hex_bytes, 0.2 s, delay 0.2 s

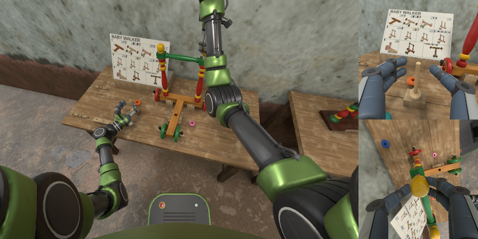R 122 385 634, -1 100 -2, -41 -2 -91, 26, tips 0 -21 144, 12 23 147, -12 22 146. L -307 701 556, 12 0 99, 99 0 -12, 43, tips 0 30 145, 12 -29 147, -12 -30 147. Base. Head 0 57. Camera 841, 0 84 54, 100 0 0

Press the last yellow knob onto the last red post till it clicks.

7FF7F085A800800800E99800800800800800800800800800779807886800800800C8C8007D4800800817805800824805800800800800800
